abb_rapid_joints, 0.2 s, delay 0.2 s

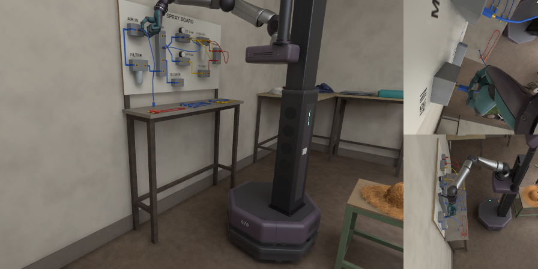R joints -12 63 72 61 132 -59 -14, 531 536 1193, 14 92 -38, -11 -36 -93, 0, tips 15 36 106, 20 52 108, 6 45 63, -10 43 56, -22 42 51. Torso joints 811. Base. Camera -670 1207 996, 71 -66 -25, -67 -74 2
MoveAbsJ [-11.8,63.3,72.2,60.6,131.6,-59.4,-14.2], vmax, fine, tool0;
g_MoveTo 0.0;
Set_thumb [14.8,36.3,106.4];
Set_index [19.8,51.8,108.1];
Set_middle [6.4,44.6,63.2];
Set_ring [-10.2,42.9,56.4];
Set_little [-22.0,42.0,51.2];
Set_torso [811.4];
Set_base [0.0,0.0,0.0];

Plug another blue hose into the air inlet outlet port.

MoveAbsJ [-12.9,62.4,69.9,59.4,129.8,-57.5,-9.2], vmax, fine, tool0;
Set_thumb [20.3,58.2,92.4];
Set_index [23.4,31.9,92.2];
Set_middle [6.3,44.7,63.1];
Set_ring [-10.3,43.0,56.0];
Set_little [-21.7,42.0,51.2];
Set_base [-0.1,0.0,0.1];
